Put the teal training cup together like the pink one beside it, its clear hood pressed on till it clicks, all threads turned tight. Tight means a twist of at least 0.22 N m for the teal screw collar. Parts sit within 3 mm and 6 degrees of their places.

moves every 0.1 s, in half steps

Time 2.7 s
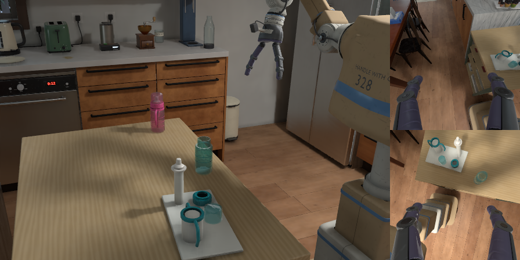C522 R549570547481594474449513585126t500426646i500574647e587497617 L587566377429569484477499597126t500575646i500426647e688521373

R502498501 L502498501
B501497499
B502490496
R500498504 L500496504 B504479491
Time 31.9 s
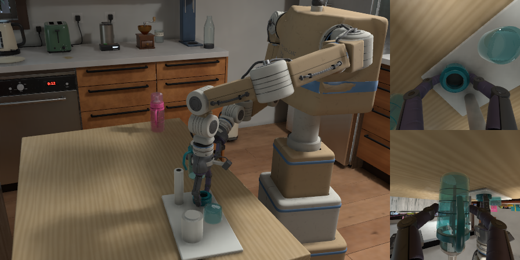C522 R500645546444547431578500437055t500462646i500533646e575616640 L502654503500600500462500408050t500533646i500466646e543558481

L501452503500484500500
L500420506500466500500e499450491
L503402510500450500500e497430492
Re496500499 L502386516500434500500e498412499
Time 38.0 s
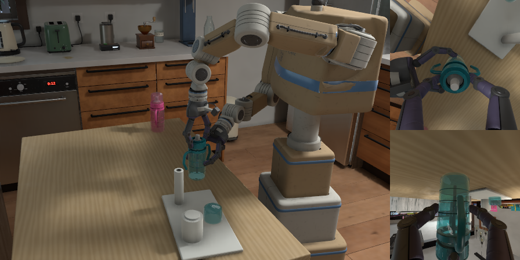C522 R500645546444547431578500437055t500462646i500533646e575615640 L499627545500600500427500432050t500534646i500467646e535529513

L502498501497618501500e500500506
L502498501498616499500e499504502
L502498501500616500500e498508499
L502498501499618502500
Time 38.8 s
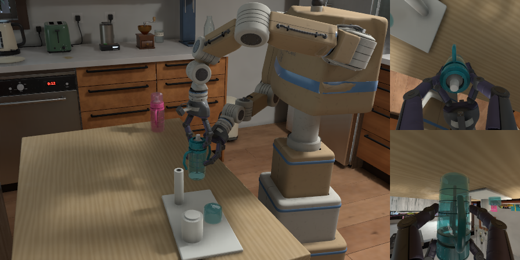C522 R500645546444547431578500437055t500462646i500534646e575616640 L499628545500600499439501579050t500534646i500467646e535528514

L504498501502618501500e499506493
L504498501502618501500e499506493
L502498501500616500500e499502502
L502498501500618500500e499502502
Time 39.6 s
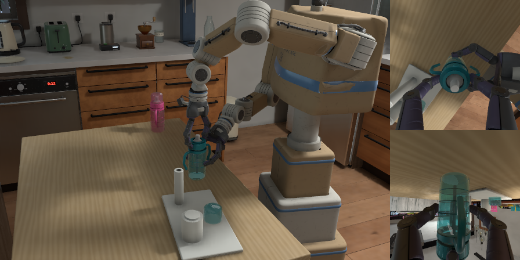C522 R500645546444547432578500437055t500462646i500534646e575616640 L499628545500600500564501577052t500535646i500465646e535527514

Lt500505500i500496500
Lt500507500i500494501
L502498501500500500500t500505500
Lt500502500i500497501
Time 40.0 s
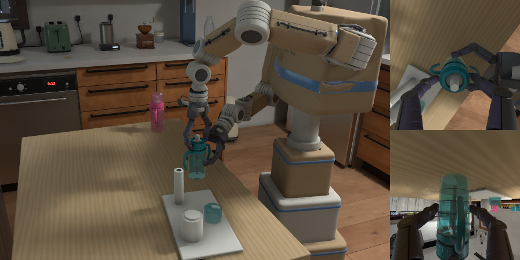C522 R500645546444547431578500437055t500462646i500534646e575616640 L499628545500600500564500577063t500540646i500461647e535528514

hold
hold
L502498501500456500500
L502498501500410500500
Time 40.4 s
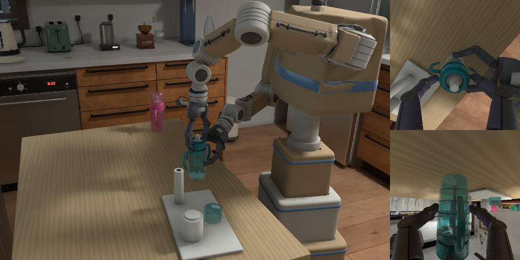C522 R500645546444547431578500437055t500462646i500534646e575616640 L499628545500600500549500587066t500541646i500459647e535528514

L503496499500388500500
L503496499500384500500
L502498501500386500500
L502498501500386500500
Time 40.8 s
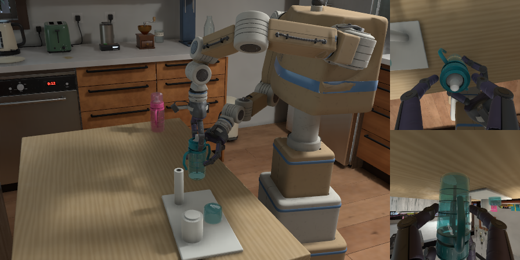C522 R500645546444547431578500437055t500462646i500534646e575616640 L499628545500600500479500598066t500541646i500459647e534533511

L502498501498386499500
L504498501498386499500
L504498501500386500500e499516502
L503496499499386502500e500504500
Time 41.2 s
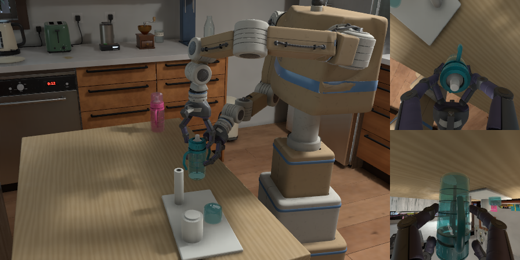C522 R500645546444547431578500437055t500462646i500534646e575616640 L499628545500600500410500544066t500541646i500459647e533538510

L503496499499386502500e500498504
L504498501500386500500e501500509
L504498501500386500500
L502498501500386500500e499502502
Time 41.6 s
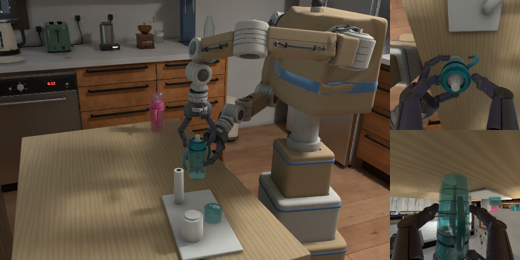C522 R500645546444547431578500437055t500462646i500534646e575616640 L499628545500600500406500466066t500541646i500459647e534538510

L502496501500386500500
L502498501500386500500e500498506
L504498500500384500500e500498504
L502496501500386500500e499498502
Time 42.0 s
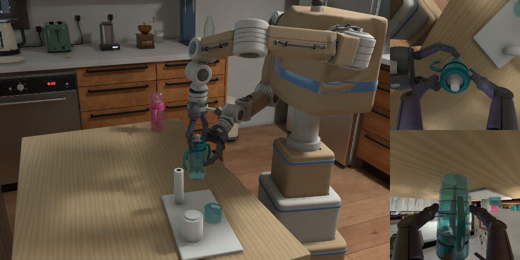C522 R500645546444547431578500437055t500462646i500534646e575616640 L499628545500600500451500413066t500541646i500459647e534537510

L504498501500388500500e499502502
L502498501500386500500e499500502
L502496501500386500500
L502496501500384500500e499502502
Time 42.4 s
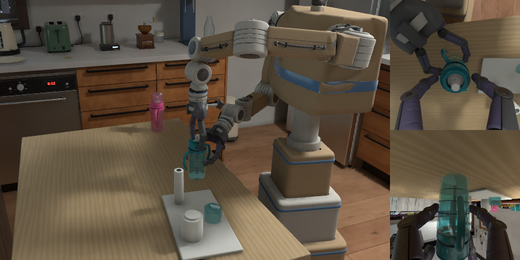C522 R500645546444547431578500437055t500462646i500534646e575616640 L499628545500600500529500404066t500541646i500459647e533538510

L503498499500386500500e500496504
L502496501500392500500
L504498501500430500500
L504498500500472500500
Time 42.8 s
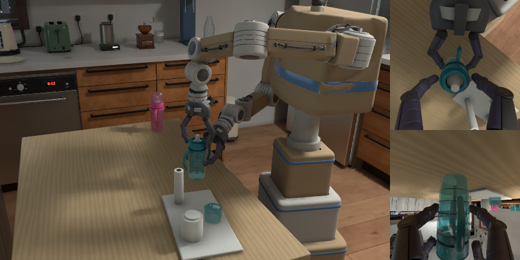C522 R500645546444547431578500437055t500462646i500534646e575616640 L499628545500600500583500445066t500541646i500459647e533538510

L502498501
Lt500495500i500505500
hold
Lt500495500
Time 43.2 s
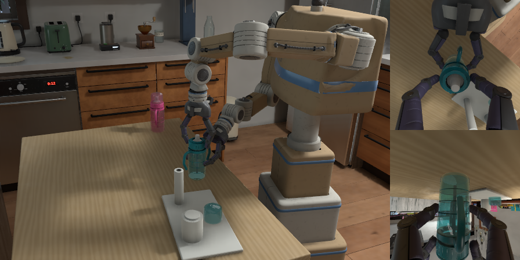C522 R500645546444547431578500437055t500462646i500534646e575616640 L499628545500600500585500447059t500538646i500462647e533539510

Lt500495500i500505500
Lt500495500i500505500
Lt500498500i500506500
Lt500496499i500506499
Lt500489497i500515496
Lt500483495i500524493
Lt500482495i500526492
Lt500482496i500526493
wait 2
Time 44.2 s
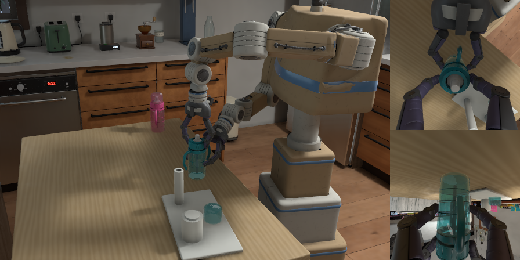C522 R500645546444547431578500437055t500462646i500534646e575616640 L499628545500600500584500446050t500533646i500466647e533539510

L502496501500542500500e500484504
L502496501500586500500
L502496501500608500500
L502496501500608500500
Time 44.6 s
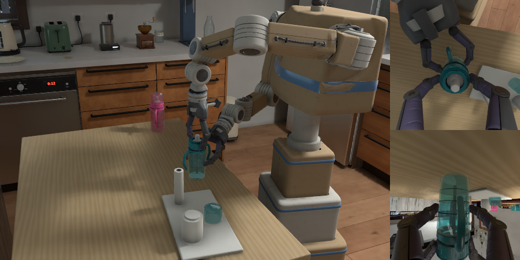C522 R500645546444547431578500437055t500462646i500534646e575616640 L499628545501600500551500414050t500533646i500466647e534535511

L502496501500610500500
L504496501500608500500e504474512
L504496501500608500500
L504496501500608500500
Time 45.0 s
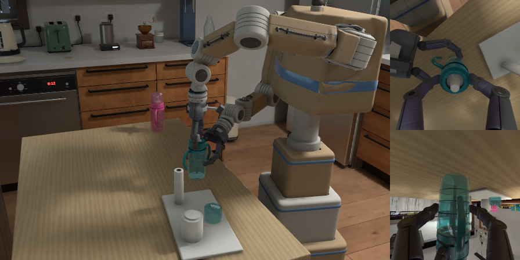C522 R500645546444547431578500437055t500462646i500534646e575616640 L499628545500600499468500405050t500533646i500466647e534531513

L502496501502610501500e501494503
L502496501502608501500e499502502
L502496501500606500500e500502500
L504496501500610500500e499502502
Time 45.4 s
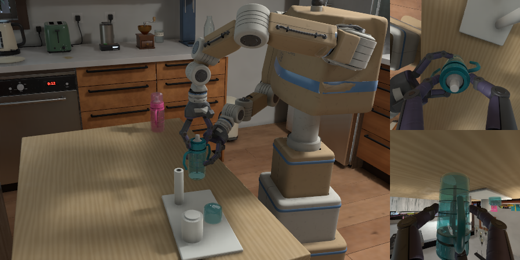C522 R500645546444547431577500437055t500462646i500534646e575616640 L498628545500600500411500455050t500533646i500466647e535530514

L504496501500608500500e499502502
L504496501500608500500e499502502
L504496501500610500500
L504496501500608500500e499502502
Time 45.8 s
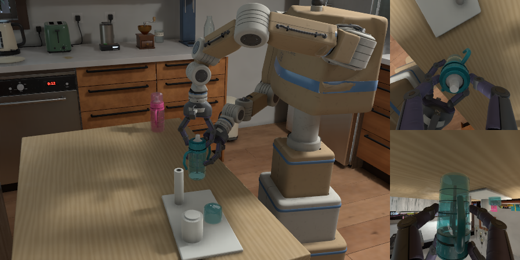C522 R500645546444547431578500437055t500462646i500534646e575616640 L499629545500600500404500529050t500533646i500466647e535529514

L503496499500610500500e498508499
L503496499500610500500
L503496499500610500500e500500506
L504496501500608500500e499504502
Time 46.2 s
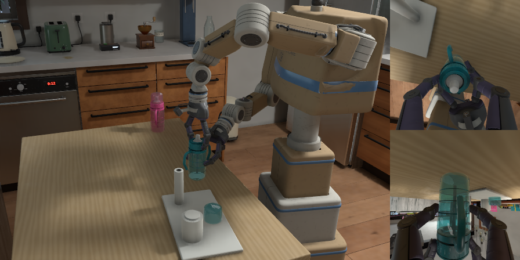C522 R500645546444547431578500437055t500462646i500534646e575616640 L499629545500600500443500582050t500533646i500466647e535529514

L504496501500608500500e498508499
L503496499500610500500
L503496499500608500500e499502502
L502496501500600500500
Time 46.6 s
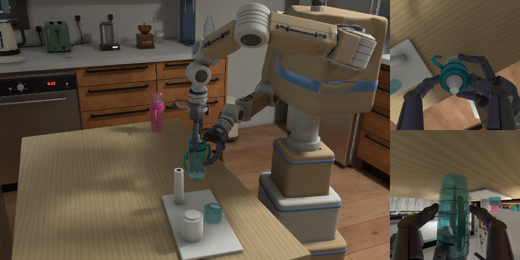C522 R500645546444547431578500437055t500462646i500534646e575616640 L499629545500600500517500599050t500533646i500466647e535529513

L502496501500566500500
hold
hold
hold
hold
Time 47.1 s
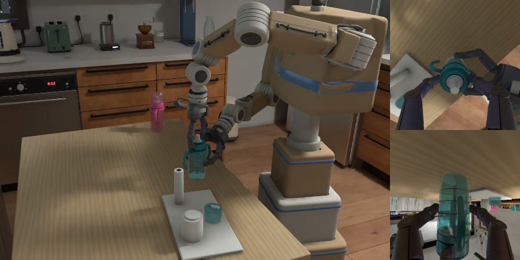C522 R500645546444547431578500437055t500462646i500534646e575616640 L499629545500600500544500590050t500533646i500466647e535529514

hold
L504494500
hold
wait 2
L503496499500544500500
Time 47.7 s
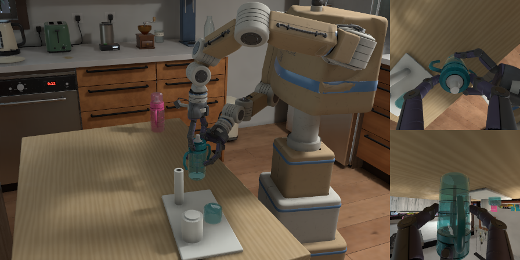C522 R500645546444547431578500437055t500462646i500534646e575616640 L499629545500600500546500589050t500533646i500466647e535529514

L503496499500582500500
L504494501500570500500
L504494501
L502496501499506502500
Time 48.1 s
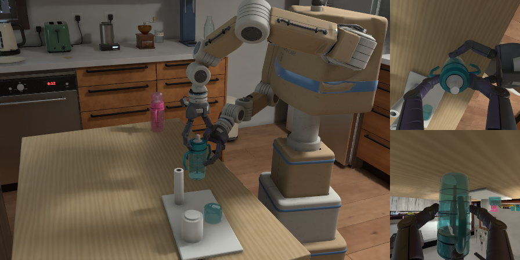C522 R500645546444547432577500437055t500462646i500534646e575616640 L499629545500600500576500565050t500533646i500466647e535526515

hold
L503494499500500500500
R502500501500498500500
hold
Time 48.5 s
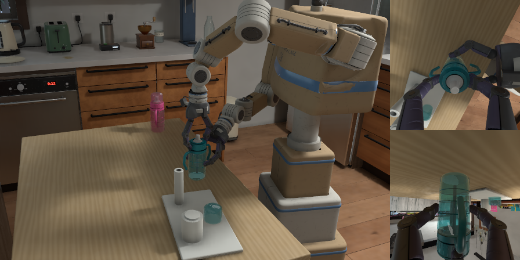C522 R500645546444547431578500437055t500462646i500534646e575616640 L499629545500600500576500565050t500533646i500466647e535526515

hold
L504494501500530500500
L504496501500552500500
L502496501500544500500
